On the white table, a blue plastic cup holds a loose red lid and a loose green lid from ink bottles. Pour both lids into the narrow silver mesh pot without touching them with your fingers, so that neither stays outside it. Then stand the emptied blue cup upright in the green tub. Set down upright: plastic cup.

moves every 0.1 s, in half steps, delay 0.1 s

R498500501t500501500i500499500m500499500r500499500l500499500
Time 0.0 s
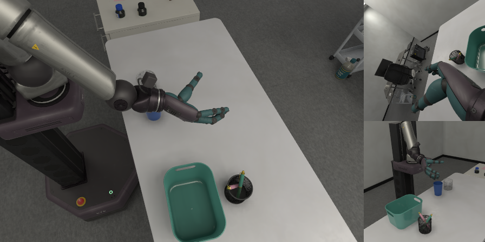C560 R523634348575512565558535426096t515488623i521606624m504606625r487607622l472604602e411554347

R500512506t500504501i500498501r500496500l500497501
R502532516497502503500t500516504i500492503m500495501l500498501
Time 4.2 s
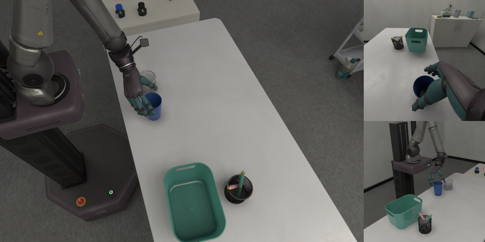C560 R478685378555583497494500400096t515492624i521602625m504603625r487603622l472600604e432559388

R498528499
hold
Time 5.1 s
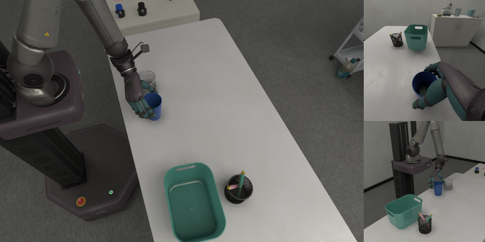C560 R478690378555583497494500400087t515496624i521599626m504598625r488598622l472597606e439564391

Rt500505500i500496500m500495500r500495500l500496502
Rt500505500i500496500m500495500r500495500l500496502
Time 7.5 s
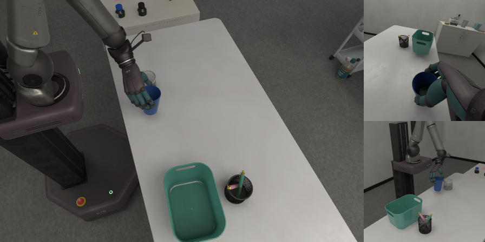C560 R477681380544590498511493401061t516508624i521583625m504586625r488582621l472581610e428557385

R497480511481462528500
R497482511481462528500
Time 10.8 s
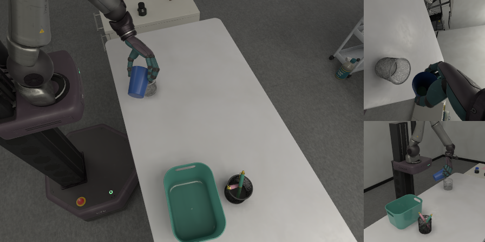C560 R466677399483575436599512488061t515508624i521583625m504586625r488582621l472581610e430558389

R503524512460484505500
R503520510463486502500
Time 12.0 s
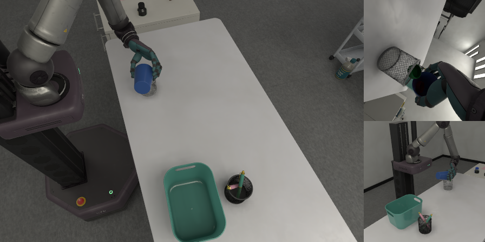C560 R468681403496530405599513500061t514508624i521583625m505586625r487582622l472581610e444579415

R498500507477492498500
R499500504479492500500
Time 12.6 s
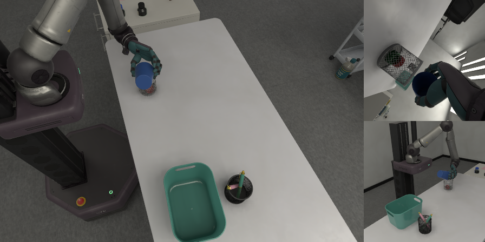C560 R468681405503512401599513505061t514508624i521583625m505586625r487582622l472581610e444586422

R499498498
R499498498
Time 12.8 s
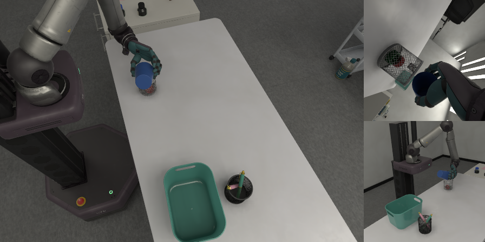C560 R468681404503511401599513504061t514508624i521583625m505586625r487582622l472581610e444586423

R501494498
R506478490502500499500
R512458482507502496500
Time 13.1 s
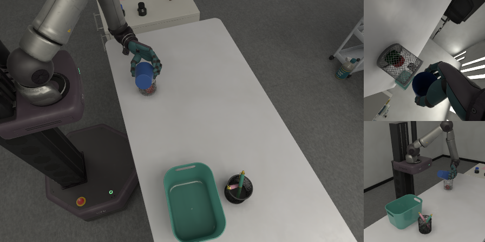C560 R468681405503511401599512504061t514508624i521583625m505586625r487582622l472581610e444586423

R528440465518504491500
R540432449529508484500
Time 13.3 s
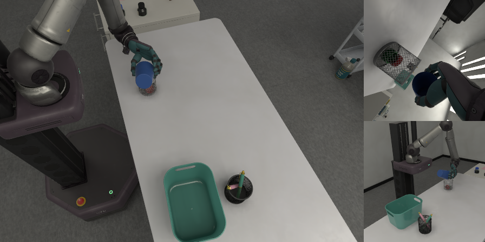C560 R469679404503512401599512504061t514508624i521583625m505586625r487582622l472581610e444583421

R548436436535510478500t502523498
R551446431538510473500
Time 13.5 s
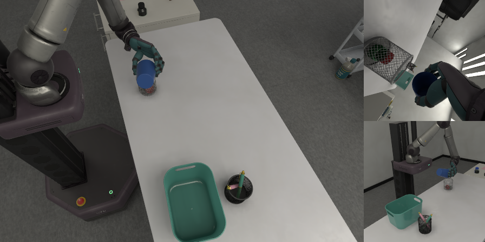C560 R472674401502519402600508503061t514508624i521583625m505586625r487582622l472581610e442577415

R550454428539510470500
R550460426539510468500
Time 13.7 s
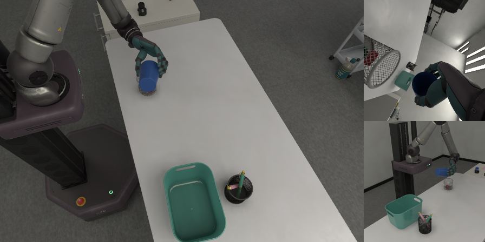C560 R476669395500529404600501501061t516508624i521583625m505586625r487582622l472581610e440571407

R552462419538508466500
R553464414538508466500
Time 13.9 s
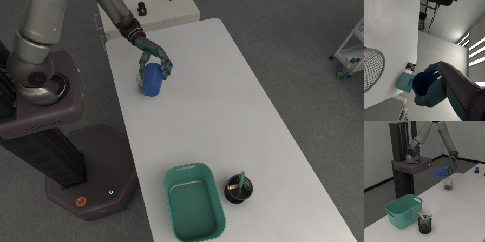C560 R479667391501537407600495498061t516508624i521583625m505586625r487582622l472581610e437566401

R553466408538508464500
R554468404538508464500
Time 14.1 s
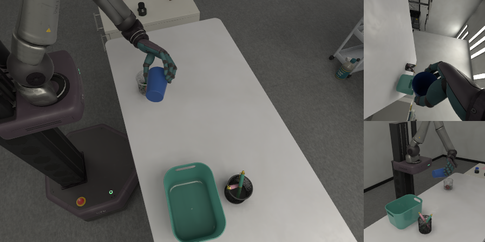C560 R485664383503549413598484494061t516508624i521583625m505586625r487582622l472581610e434562395

R556470397538508464500
R556470390538508464500t499523497
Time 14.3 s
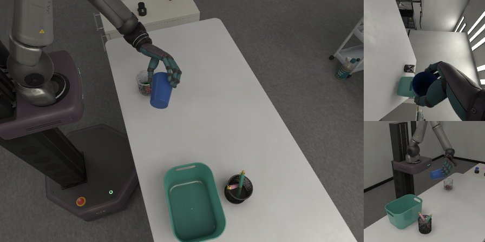C560 R489662376506557418596475489061t516508624i521583625m505586625r487582622l472581610e431559389

R553472387538508466500
R550474384538510466500
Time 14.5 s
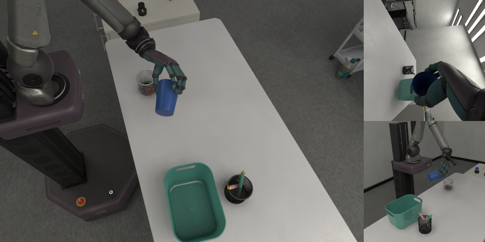C560 R494660368510565424593467484061t516508624i521583625m505586625r487582622l472581610e427556384

R548476383539510468500
R548476383539510468500
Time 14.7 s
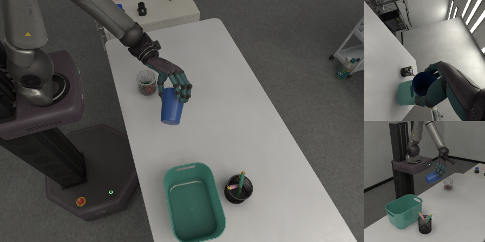C560 R499658360514571431589461478061t516508624i521583625m505586625r487582622l472581610e424555380

R545478381539510470500
R541480382542510472500
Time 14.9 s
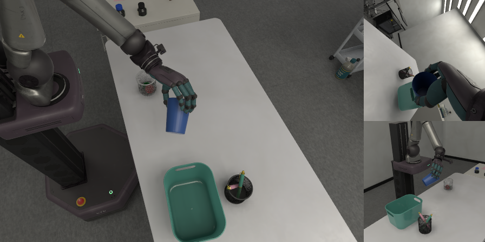C560 R502657353517576437586457473061t515508624i521583625m505586625r487582622l472581610e422554376

R538482385542510473500
R533484389545512475500
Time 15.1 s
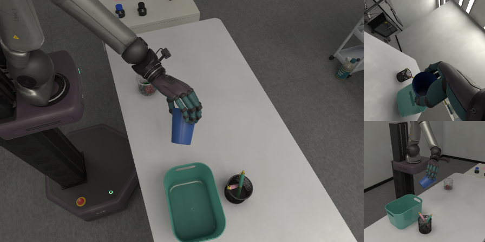C560 R506656344522581445582454465061t515508624i521583625m505586625r487582622l472581610e421553373

R530484392545512477500
R524488395546514479500
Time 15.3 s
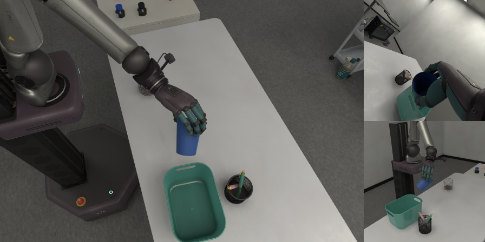C560 R511654333528586457576453455061t515508624i521583625m505586625r487582622l472581610e420553371

R522488400544514479500
R519492405545514481500
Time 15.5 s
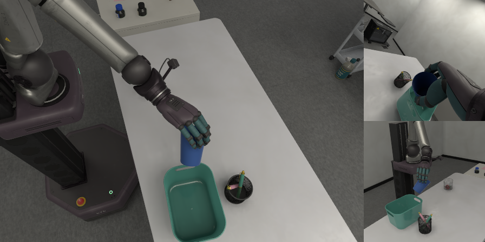C560 R513654325532589467572455447061t515508624i521583625m505586625r487582622l472581610e420553368

R517492412545514483500
R514494417548514484500
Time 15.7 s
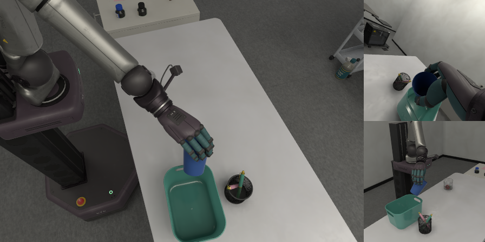C560 R515653318536591477567458439061t515508624i521583625m505586625r487582622l472581610e420553365

R511496422548514486500
R508498425549516488500
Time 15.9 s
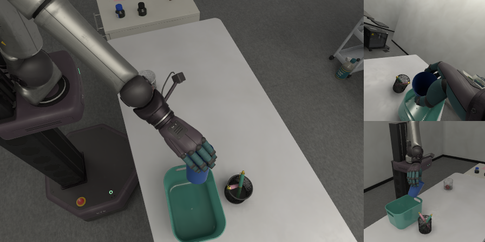C560 R517653312539591488563464431061t515508624i521583625m505586625r487582622l472581610e421554360

R506498427549516488500
R505500430549516490500
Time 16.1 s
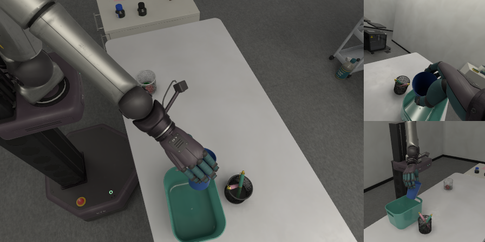C560 R518653306542591498559472424061t515508624i521583625m505586625r487582622l472581610e420555355

R505504430547514491500t499523498m500493499r501496499
R504508434543514492500
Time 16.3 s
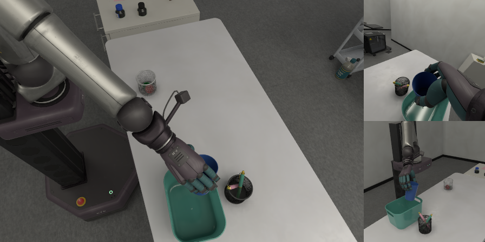C560 R519653301544589509555481418061t515508624i521583625m505586625r487582622l472581610e419556348

R502514441533512493500
R501518454524508495500
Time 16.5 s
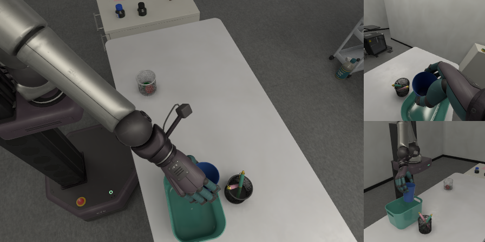C560 R519653297546587516552488415061t515508624i521583625m504586625r487582622l472581610e418558341

R500514471
R498508486506502498500
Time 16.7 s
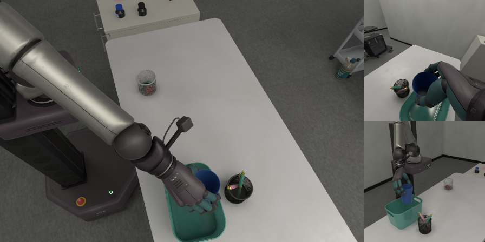C560 R520655291548584524549497413061t515508624i521583625m504586625r488582621l472581610e418560336

R499502496
hold
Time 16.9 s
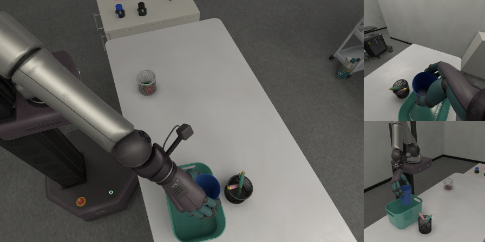C560 R520656290549583526548499412061t515508624i521583625m504586625r488582621l472581610e418561333

hold
hold
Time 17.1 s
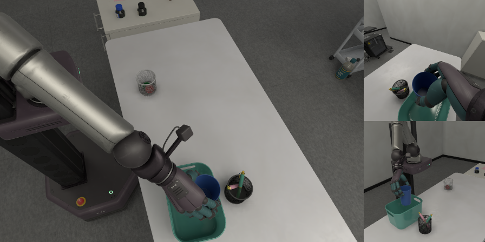C560 R520656290549583526548499412061t515508624i521583625m504586625r488582621l472581610e417561333

Rt501523498
R497498503
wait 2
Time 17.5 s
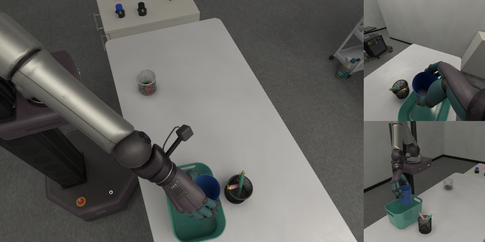C560 R520656290549583526548499412061t515508624i521583625m504586625r488582621l472581610e417561333

R499498502
R499498502
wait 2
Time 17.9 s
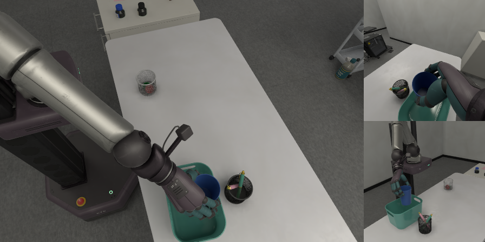C560 R520656290549583526548499412061t515508624i521583625m504586625r488582621l472581610e417561333

R498522501502500501500
R496550501
R496584501
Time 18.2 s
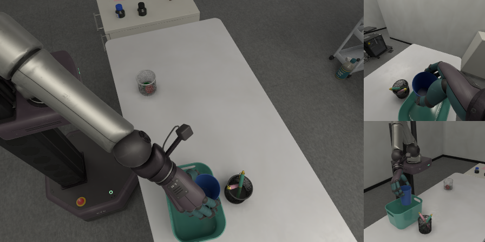C560 R520657290549583526548499412061t515508624i521583625m504586625r488582621l472581610e418561333

R498604501
R498612501
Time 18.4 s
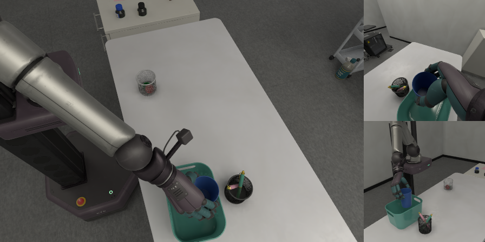C560 R520662290549583526548500412061t515508624i521583625m504586625r488582621l472581610e418564329

R498608501e508572412
R496594501
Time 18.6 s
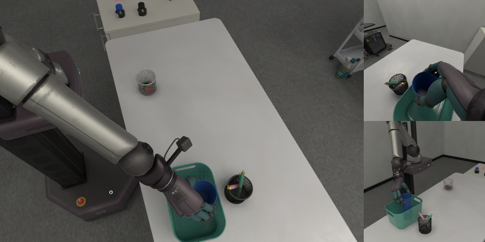C560 R520671290548583527548500412061t515508624i521583625m504586625r488582621l472581610e420569322

R496576501
R499556502
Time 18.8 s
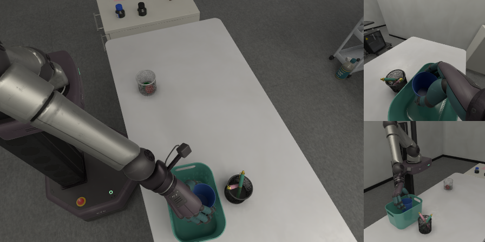C560 R519680290548583527548500412061t515508624i521583625m504586625r488582621l472581610e420575315

R499540502
R499530502
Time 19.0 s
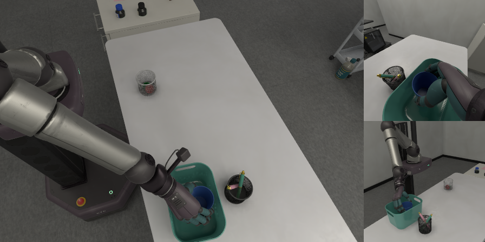C560 R519685290549583527548500412061t515508624i521583625m504586625r488582621l472581610e421579311

R498524501
R498516501
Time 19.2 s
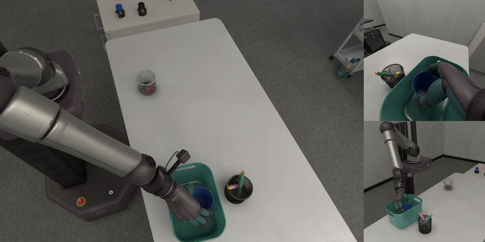C560 R519688290549583527548500412061t515508624i521583625m504586625r488582621l472581610e421581309

hold
hold
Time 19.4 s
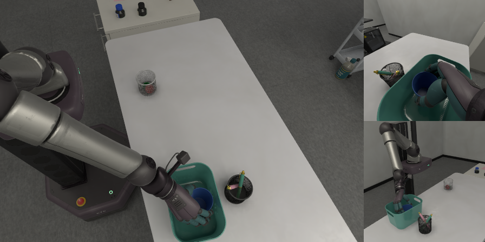C560 R520690290549583527548500412061t515508624i521582625m504585625r488582621l472581610e421582308

hold
R498498501500500500500
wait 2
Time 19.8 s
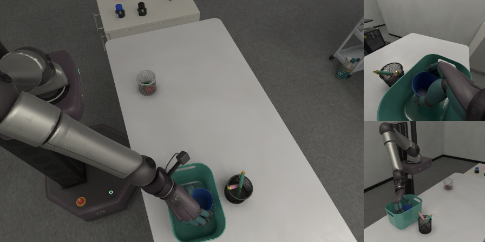C560 R519690290549583526548499412061t515508624i521582626m504585625r488582621l472581610e421583308

hold
Rt501520498i499489499m500495499r501497500
Rt500508500i499496500m500498500r500499500
Rt500499500i500501500m500501500r500501500l500501500
Rt500497500i500503500m500503500r500503500l500503500
Rt500496500i500505500m500505500r500505500l500505500
Rt500489500i500513500m500511500r500514500l500512498
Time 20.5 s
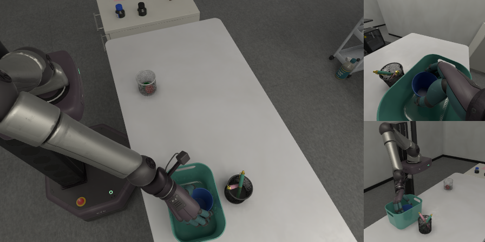C560 R519690290549583526548500412065t516505624i521584626m504587625r488583621l472582610e421582308

Rt500491500i500511500m500508500l501511497
Rt500495500
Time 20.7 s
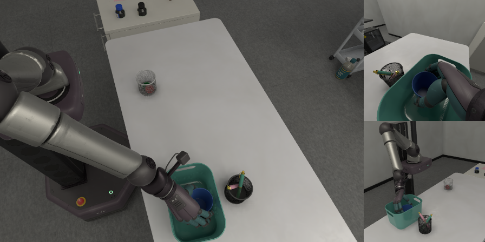C560 R519690290549583526548500412074t516502624i521589626m504592625r488588622l472588609e421583308

Rl500504498
R498486501
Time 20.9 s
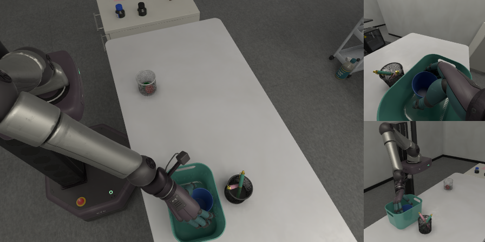C560 R519690290549583526548500412085t515496624i521596626m504596625r488596621l473593608e421583308

R496468501
R491442498
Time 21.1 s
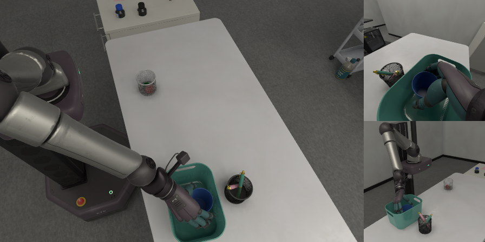C560 R519689290549583526548500412085t515497624i521597626m504596625r488597621l473593608e421582308

R487418498
R479398493
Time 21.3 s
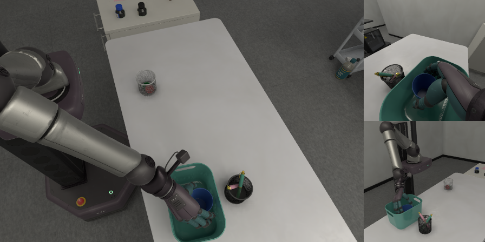C560 R519686290549583526548500412085t515497624i521597626m504596625r488597621l473593608e420579311

R476388488
R471388487
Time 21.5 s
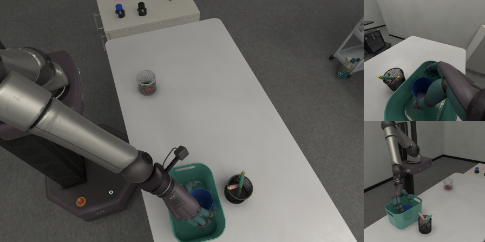C560 R518679289549583526548500412085t515497624i521597626m504596625r488597621l473593608e418574315

R471396485
R471414487
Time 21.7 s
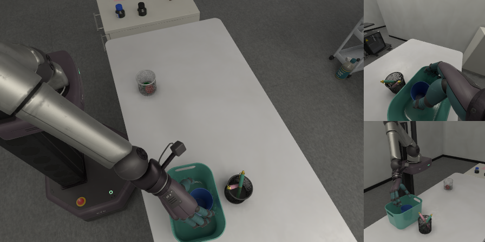C560 R516670288549583526548500412085t515497624i521597626m504596625r488597621l473593608e415568321

R476432490
R484456494
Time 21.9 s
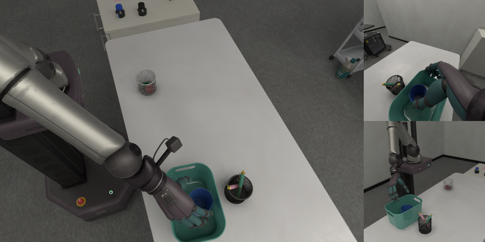C560 R514662287549583526548500412085t515497624i521597626m504596625r488597621l473593608e412564326

hold
hold
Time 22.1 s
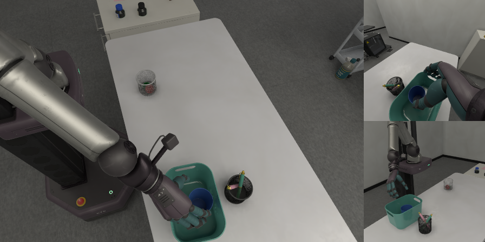C560 R512658286549583526548500412085t515497624i521597626m504596625r488597621l473593608e411562329

hold
hold
